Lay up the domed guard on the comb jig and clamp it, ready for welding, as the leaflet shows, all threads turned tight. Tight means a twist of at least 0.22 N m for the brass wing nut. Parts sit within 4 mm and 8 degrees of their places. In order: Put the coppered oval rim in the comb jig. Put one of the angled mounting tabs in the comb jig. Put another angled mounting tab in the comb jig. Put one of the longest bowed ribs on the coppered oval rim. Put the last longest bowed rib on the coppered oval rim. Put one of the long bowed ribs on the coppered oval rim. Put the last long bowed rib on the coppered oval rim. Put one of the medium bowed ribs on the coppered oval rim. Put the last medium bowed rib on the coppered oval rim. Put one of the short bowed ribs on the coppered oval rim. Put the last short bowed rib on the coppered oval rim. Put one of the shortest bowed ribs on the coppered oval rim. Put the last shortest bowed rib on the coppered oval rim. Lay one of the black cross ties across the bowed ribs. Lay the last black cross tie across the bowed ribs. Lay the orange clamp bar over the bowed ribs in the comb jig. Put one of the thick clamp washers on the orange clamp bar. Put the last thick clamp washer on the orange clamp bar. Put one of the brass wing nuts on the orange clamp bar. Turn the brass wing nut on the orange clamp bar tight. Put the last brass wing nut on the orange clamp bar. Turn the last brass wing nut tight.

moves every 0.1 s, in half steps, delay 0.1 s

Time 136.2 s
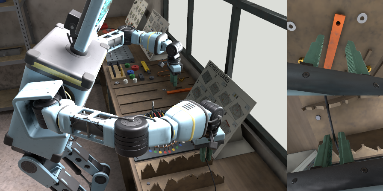C531 R554692454500600500403500475013e490626412 L536697615500600500476500597040e469635651

hold
hold
hold
R501498502
R501482502
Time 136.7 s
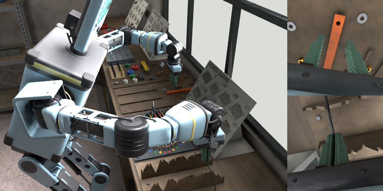C531 R554692454500600500403500475003e490626412 L536697615500600500476500597040e469635651

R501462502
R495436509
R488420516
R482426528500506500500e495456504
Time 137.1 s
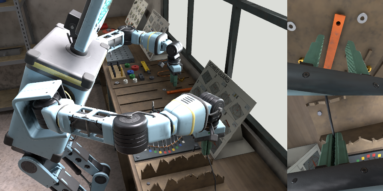C531 R553682455500600500403500476003e489623412 L537697615500600500476500597040e469635651

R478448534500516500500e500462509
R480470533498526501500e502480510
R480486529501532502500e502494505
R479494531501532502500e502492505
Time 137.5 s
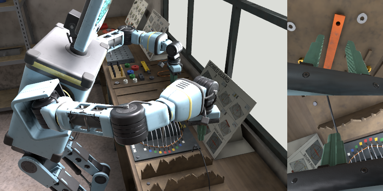C531 R549672462500600499401500490000e489616413 L536697615500600500476500597040e469635651

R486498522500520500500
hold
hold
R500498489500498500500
